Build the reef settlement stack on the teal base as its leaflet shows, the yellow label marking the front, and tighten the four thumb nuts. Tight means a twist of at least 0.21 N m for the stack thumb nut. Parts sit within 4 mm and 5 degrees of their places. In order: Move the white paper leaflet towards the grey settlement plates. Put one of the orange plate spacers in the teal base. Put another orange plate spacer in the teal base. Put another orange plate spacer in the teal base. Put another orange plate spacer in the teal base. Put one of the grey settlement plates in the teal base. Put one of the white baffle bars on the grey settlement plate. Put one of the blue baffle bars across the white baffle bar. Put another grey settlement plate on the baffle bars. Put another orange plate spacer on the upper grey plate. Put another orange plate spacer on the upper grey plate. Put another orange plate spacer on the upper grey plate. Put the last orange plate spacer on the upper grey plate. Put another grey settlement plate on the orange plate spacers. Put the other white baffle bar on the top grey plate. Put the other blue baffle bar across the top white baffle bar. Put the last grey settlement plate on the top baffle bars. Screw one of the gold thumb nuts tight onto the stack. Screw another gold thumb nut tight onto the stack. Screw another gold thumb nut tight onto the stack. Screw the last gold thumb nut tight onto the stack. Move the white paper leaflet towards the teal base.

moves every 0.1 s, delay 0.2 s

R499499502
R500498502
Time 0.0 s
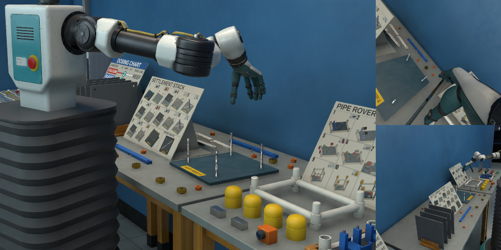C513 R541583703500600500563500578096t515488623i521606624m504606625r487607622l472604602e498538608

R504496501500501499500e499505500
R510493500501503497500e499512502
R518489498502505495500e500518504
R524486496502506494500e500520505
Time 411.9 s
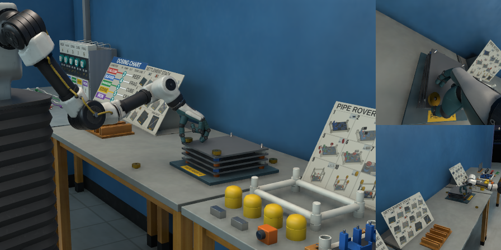C513 R501628752500600499599500516056t507507624i524579625m507578625r490540566l479539559e413595700

R522498499t505512500
R518498489t500512500
R509497481t497507499
R500498478t494503500i500497500m500499500
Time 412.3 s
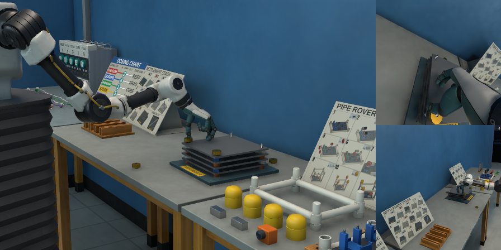C513 R508628755500600500599500516050t521513625i524579625m507578625r490540566l479539559e417591706

R489498481t494497500i500499500m500501500
R482499487t493493500i500501500
R478498498t496492500i500501500m500501500
R479499508t498491500i500501500
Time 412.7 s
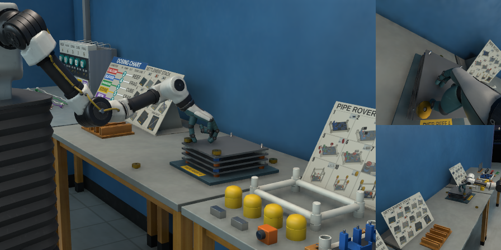C513 R508628747500600500599500516041t516522624i524577625m507578625r490540566l479539559e418593699

R486498517t500494501
R494498522t504495501
R503498522t507498501
R512498518t509503501
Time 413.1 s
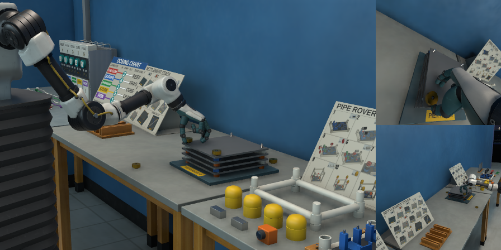C513 R501628751500600500599500516055t507509624i524578625m507578625r490540566l479539559e413595701

R519498509t508509500
R522498500t504512500
R519498488t501513499
R512498481t497511500
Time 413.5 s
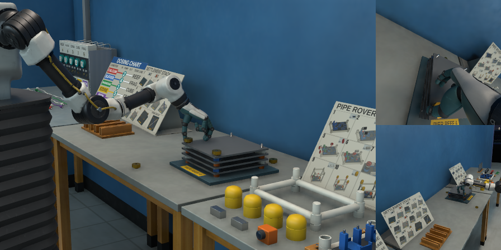C513 R505628756500600500599500516057t519506624i524578625m507578625r490540566l479539559e416592705

R501498476t495507500
R490498480t494502500
R482498487t495499500
R478498498t496496500
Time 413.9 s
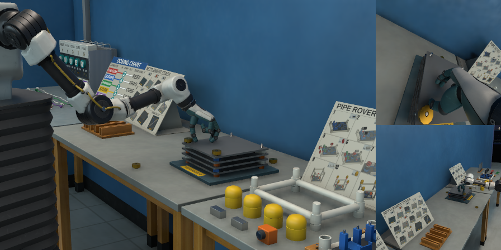C513 R509628749500600500599500516041t519522624i524578625m507578625r490540566l479539559e419591701

R479498509t497495500
R483499515t500493501
R490498513t504491501
Rt506493501
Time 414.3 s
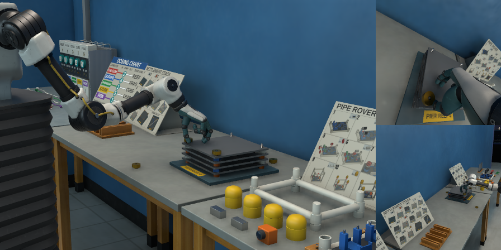C513 R501629748500600499599500516043t506521623i524578625m507578625r490540566l479539559e413596698

R498498504t509497501
Rt509500501
Rt508502501
Rt506503500
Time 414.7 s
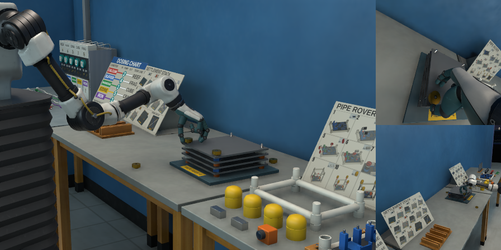C513 R500629751500600500599500516052t512511624i524578625m507578625r490540566l479539559e412596699

R498498500t502501500i500495500m500495500
R492498499t499501500
R487499499m500495500
R489499499i500496500m500495500
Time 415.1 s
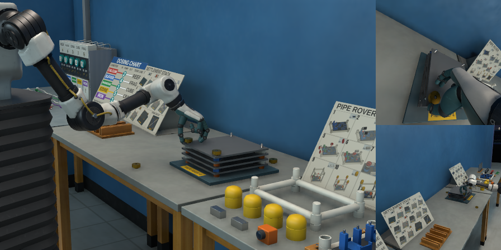C513 R500628750500600500599500516050t517510625i524576625m507576625r490540566l479539559e412596699

Ri500496500m500495500
Ri500496500m500495500
Ri500496500m500495500
Ri500496500m500495500
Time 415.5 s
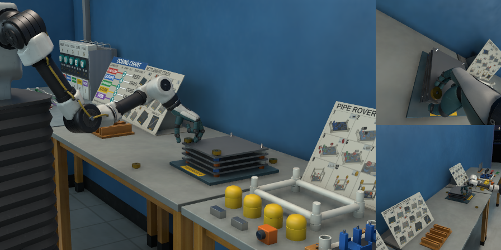C513 R497629750500600500599500516044t515511625i524571625m507570625r490540566l479539559e410598698

Ri500496500m500495500
Ri500496500m500495500
Ri500496500m499500500
Ri500495500m500501500
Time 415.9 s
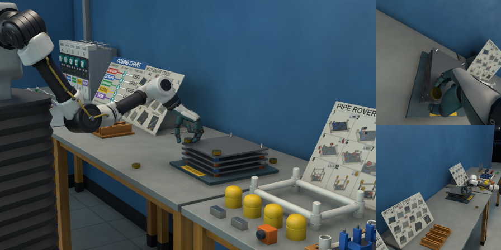C513 R497628750500600500599500516039t515511625i524566625m507564626r490540566l479539559e410598698

R498499500500501500500t500508499i500498499m500497499
R498499500500506500500t501519497i499493498m500491497r500500498l500501498
R498499500500512500500t502531493i498488495m499485494r500500497l501500497
R498498500500519500500t502532490i497484494m499483492l501501497
R498498500500523500500t503528491r500500497l501501498
R498498500500525500500t504530490i497482494m499480491r500500497l500500498
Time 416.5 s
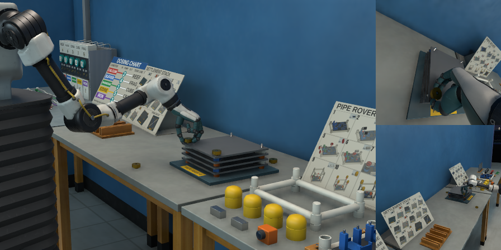C513 R497629750500600500600500505024t515523623i524563625m506563625r490540564l479539557e409597702

R498498499500525500500i498483495l500500498
R498498499500525500500t506531490r500500497l500500498
R497498499500526500500m496479491l500501498
R497499500500526500500t509531489i496486494r499501497l500501498
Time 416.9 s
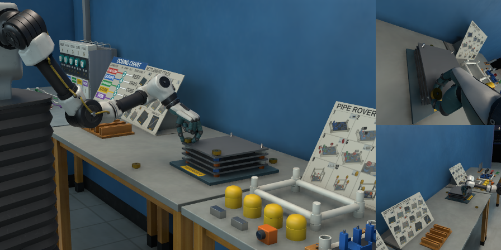C513 R497629750500600500596500472023t512523623i524560625m509563625r491540560l479540554e410594709

R497499500500523500500
R498498500500514500500
Rt509531489i497483493m504484492r500501499l500501499
R498498500500502500500
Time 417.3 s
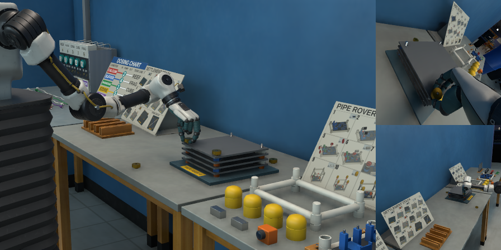C513 R497629750501600500582500443021t513524623i523562625m501560625r490541558l478541552e412589715

hold
Rt506530489m503483492r500501499l500500499
R499498501500504500500
R499498501500510500500
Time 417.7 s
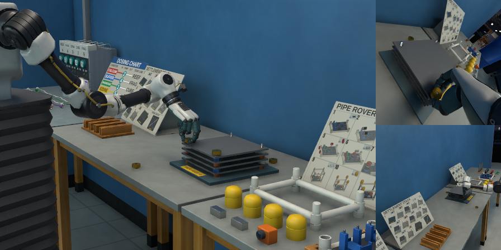C513 R497629750501600500581500441022t515524624i524562625m503560625r490542557l478542551e412589716

R499498503500516500500
R499499503500521500500
R499499503501519500500
hold
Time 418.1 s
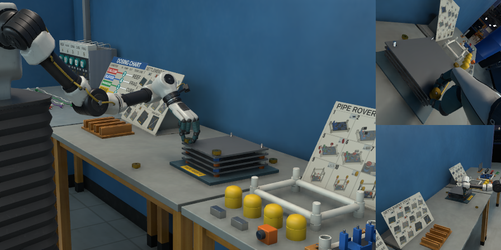C513 R497628749500600499570499429023t514523624i524561625m509561626r490542556l478542551e415585720

Rt510532489m496481491r500501500
hold
hold
R498498502500506500500t512531489
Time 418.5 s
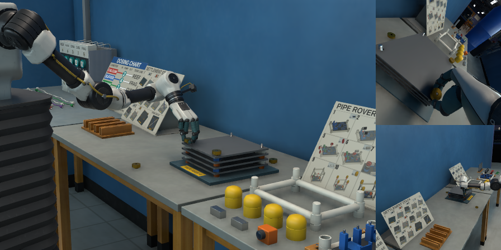C513 R497628750500600500561500421022t511524623i524561625m506561626r490543556l478542551e417583722

R498498501500511500500
R498498502501516500500
R499498502501518500500
R499498502501513500500
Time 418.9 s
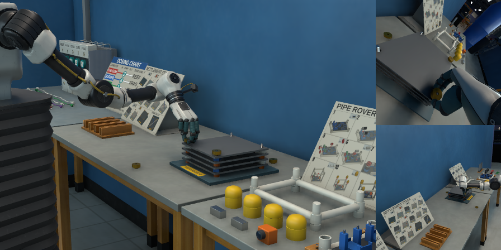C513 R497629750500600499555499417022t513523623i523561625m503560625r490543556l478542551e418580723

hold
hold
Rt508524493i498487495m502486493
Rt503508498i499496498m501495498
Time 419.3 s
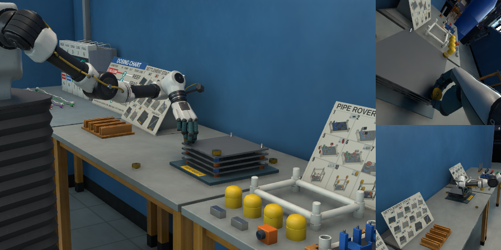C513 R497629750500600500541500409022t513523623i523561625m503560625r490543556l478542551e421575726

R499498502t500499500i500501500m499501500
Rt500497500i500503500m499503500
Rt500495500i500504500m499504500
Rt501487500i500516500m500517499r500498503l501499504
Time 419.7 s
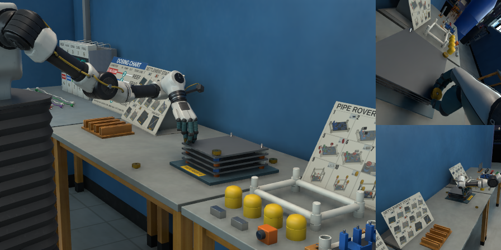C513 R497628750500600500541500409025t513523623i523563625m504562626r490543556l478542551e421575726

Rt501493501i500516500m502519499r500499503l500499503
Rt501497501i500510500m503518499r500498506l501498506
Rt501502501m503506500l500499503
Rt501502500m502498500l500500503
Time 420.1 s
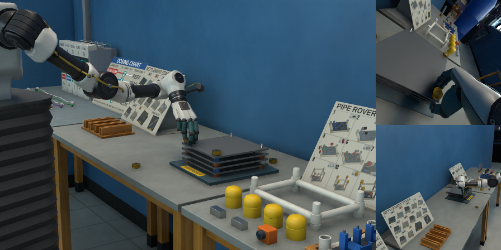C513 R497629750500600500541500409051t514513624i523578625m504580625r490542559l478541554e421575726

Rm501495501r500500502l500500502
Rr500500502
R498497500m500498500r500500502
R498493500r500500502l500500501
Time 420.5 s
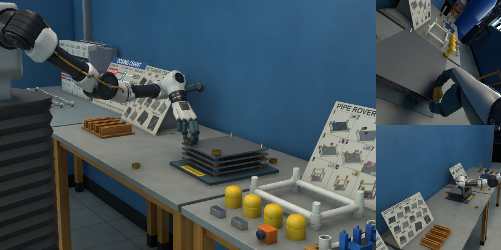C513 R497629750500600500541500409049t515515624i523579625m507580625r490541563l478540558e421575726

R498488500
R498477499500496501500l501500501
R497469498501492502500
R495474497502485503500
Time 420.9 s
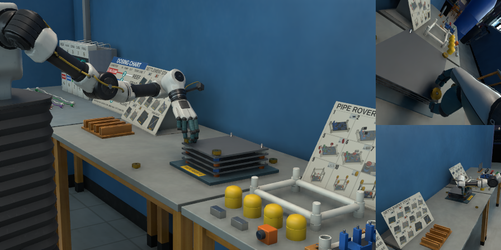C513 R497626750500600500541500409049t515515624i523579625m507579625r490541565l478540559e420576726

R493486496502479504500
R492495495502476504500
R492495495503476503500
R491496495503476503500
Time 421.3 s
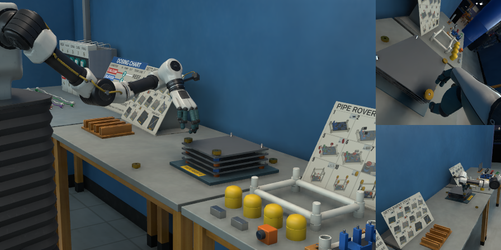C513 R495618749495600502561505421049t515515624i523579625m507579625r490541566l479539559e417583720

R490496496502476502500
R489497496502475502500
R488498497503475501500
R488499497503476501500
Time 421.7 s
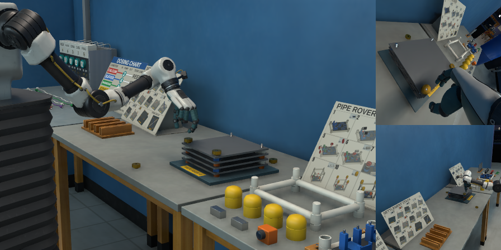C513 R492617747490599503584510446049t515515624i523579625m507579625r490541566l479539559e413591712

R488500498502476500500
R487500498502476500500
R486501499502475500500
R486502499501475500500
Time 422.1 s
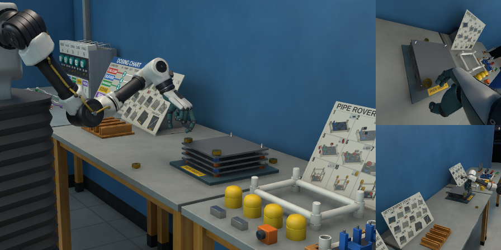C513 R487617746488599503597512479049t515515624i523579625m507579625r490541566l479539559e409597703

R485504499501475499500
R484505500501476499500
R484505500501476500500
R484506500500476500500
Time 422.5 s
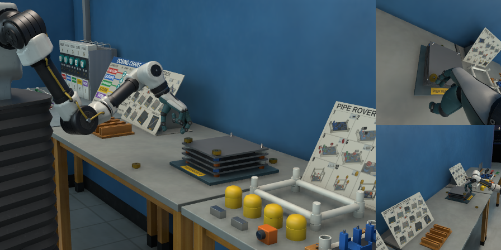C513 R482619746488599500598512514049t515515624i523579625m507579625r490541566l479539559e406601695

R484508500500476499500
R482509501501475499500
R482509501501475499500
R482509501501475499500
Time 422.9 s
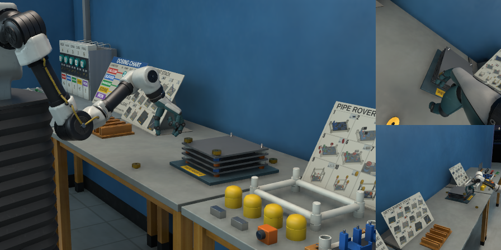C513 R475622746490599496588511546049t515515624i523579625m507579625r490541566l479539559e403603687

R482510501501476499500
R481511500501476499500
R480511500501476499500
R480511500502476499500
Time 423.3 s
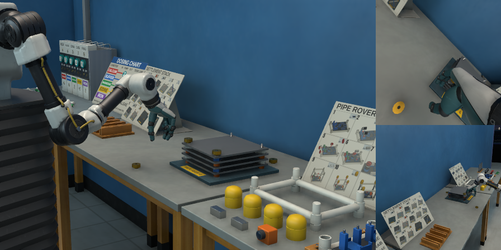C513 R469627746493600494567509574049t515515624i523579625m507579625r490541566l479539559e401604679

R480511500502476500500
R480511500502476500500
R479512499502475499500
R479512499503476499500
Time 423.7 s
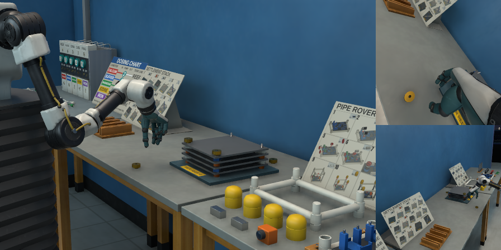C513 R461632746496600494537507592049t515515624i523579625m507579625r490541566l479539559e400604672

R479512498504476499500
R481510498504478499500
R483509498503481500500
R489505500502489500500
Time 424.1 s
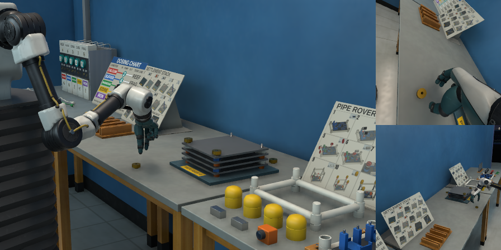C513 R454637745499600497508503600049t515515624i523579625m507579625r490541566l479539559e399604668

hold
hold
hold
hold
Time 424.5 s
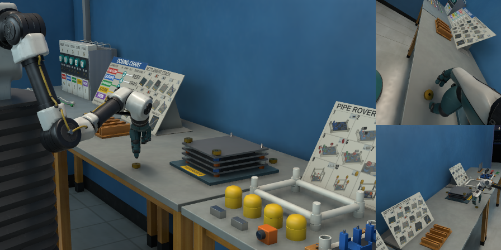C513 R449639745500600500491500600049t515515624i523579625m507579625r490541566l479539559e399604665

hold
hold
R499499500
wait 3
R499511501
R499523502
R499529502
R499524501
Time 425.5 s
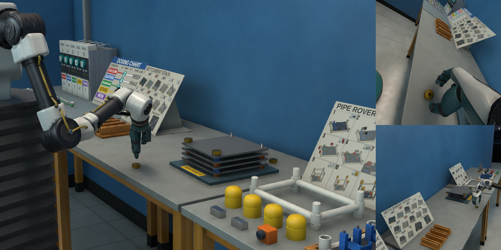C513 R449643745500600500491500600049t515515624i523579625m507579625r490541566l479539559e398604666

R499514501
R499505500
hold
hold
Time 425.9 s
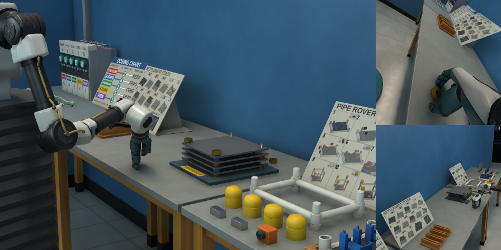C513 R449651745500600500491500600049t515515624i523579625m507579625r490541566l479539559e396605668

Rt500505500i500495500m500495500
hold
hold
Rt500504500i500495500m500496500
Rm500496500
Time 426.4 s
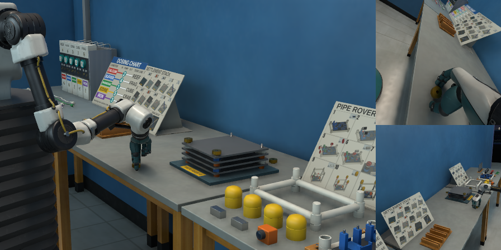C513 R449651745500600500491500600042t515518624i523575625m507575625r490541566l479539559e396605668

Rt500504500i500496500m500496500
Rt500504500i500496500m500496500
Rt500504500i500496500m500496500
Rt500505500i500496500m500496500
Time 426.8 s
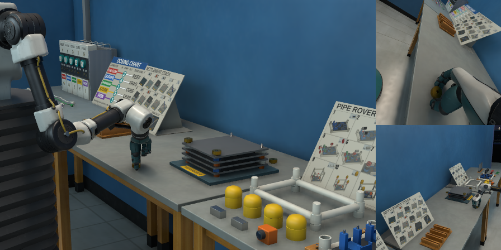C513 R449651745500600500491500600034t515521624i523570625m507570625r490541566l479539559e396605668

Rt500505500i500495500m500496500
Rt500501500i501500500m500495500
Rt500505498i500498499m500499499
Rt501511497i499496498m499497498r500500498l500500498
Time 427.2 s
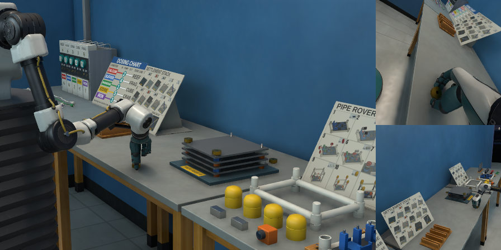C513 R449651745500600500491500600028t515524625i524566626m507566625r490541566l479539559e396605668

Rt501516496i499494498m499495497r500500497
R500490501l500500497
R501475502t501513497i499494499r500500497
R510461507m500494498r500500497l501501498
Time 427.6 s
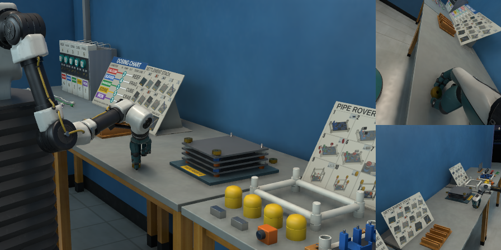C513 R449650745500600500491500600025t515526624i524566625m506566625r490541563l479540557e396605668

R523454514499499500500l501501498
R534451520499498500500i499493498r500500497l500501498
R539450522499498500500
R540450522499499500500r500501497l500500498
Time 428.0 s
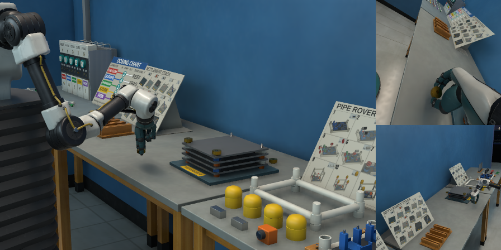C513 R455636749500600500490500599025t515526624i524566625m506566625r490541561l479540555e403603670

R538450520499499500500
R537448518r499501498l500501498
R537446516499500499500
R535445515
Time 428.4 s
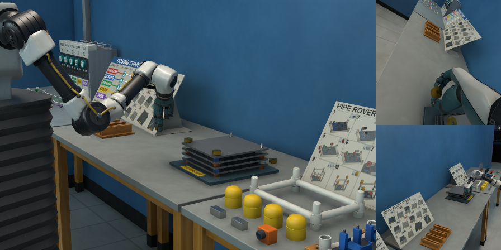C513 R472616757500600498488502599025t515526624i524566625m506566625r490541557l479541553e419595684

R534444515500501500500r500501499l500500499
R533444513501501500500
R531443511501501500500
R528446509502502499500
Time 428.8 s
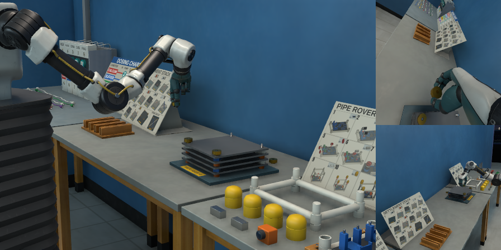C513 R489592764500600498489502599025t515526624i524566625m506566625r490542556l478542551e435577701

R522453507
R514468504501501499500
R505484502
hold
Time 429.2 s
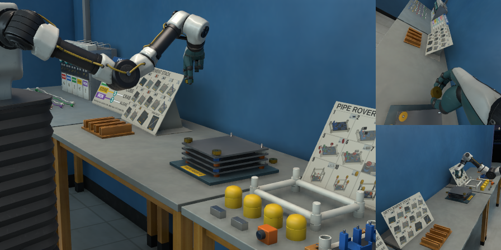C513 R498575767500600500490500600025t515526624i524566625m506566625r490542556l478542551e441564708

hold
R498498500
hold
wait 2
R497497500
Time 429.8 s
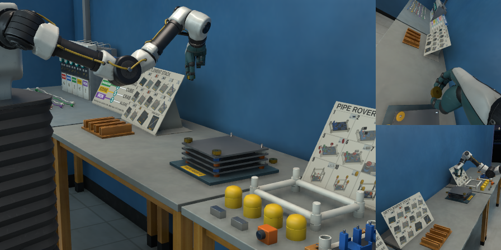C513 R499573767500600500491500600025t515526624i524566625m506566625r490542556l478542551e442561710

hold
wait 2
B501497501
B502489505
B505477511
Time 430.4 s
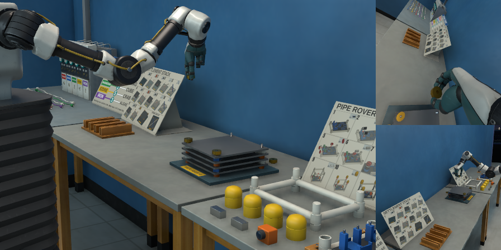C513 R499573767500600500491500600025t515526624i524566625m506566625r490542556l478542551e442561710

B508465516
Rt500512497r500501500 B510455520
B511449523
B513446525
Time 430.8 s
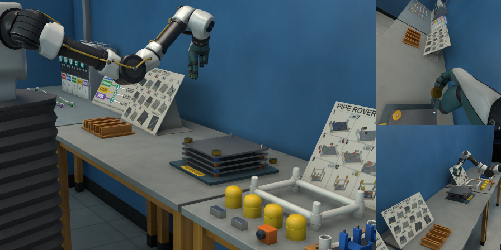C513 R504572768501600500488500599025t515526624i524566625m506566625r490542556l478542551e450560709

B513447525
R496497502500500500500 B511450523
B510456520
R496497499 B508466516
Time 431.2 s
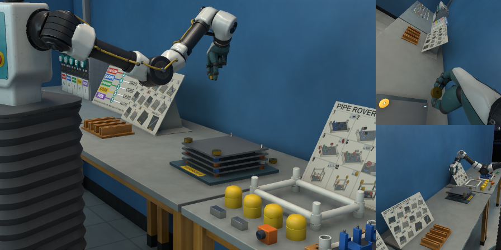C513 R523573769500600500480500598025t514526624i524566625m506566625r490543556l478542551e475561706

B505477511
B502488505
hold
hold
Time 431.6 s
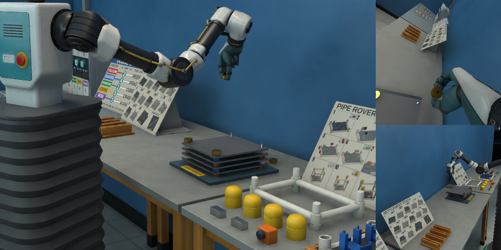C513 R532573771500600500476500597025t514526624i524566625m506566625r490543556l478542551e484561706

hold
hold
hold
hold
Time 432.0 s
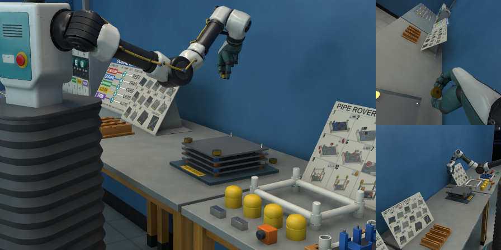C513 R531573771500600500476500597025t514526624i524566625m506566625r490543556l478542551e484561705

hold
hold
Rt502512497
hold
